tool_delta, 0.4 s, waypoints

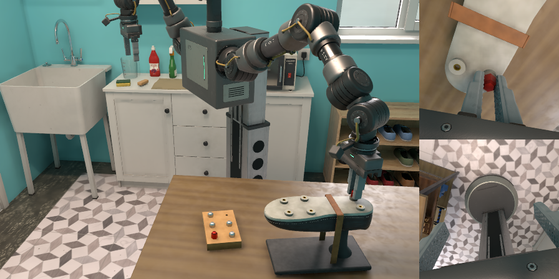R -311 328 1518, 0 100 0, -44 0 90, 110. L 363 538 837, -1 100 0, -21 0 98, 15. Camera 726, -1 42 91, 100 1 0

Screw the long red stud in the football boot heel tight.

R500499500500500501500 L499500500500500610495
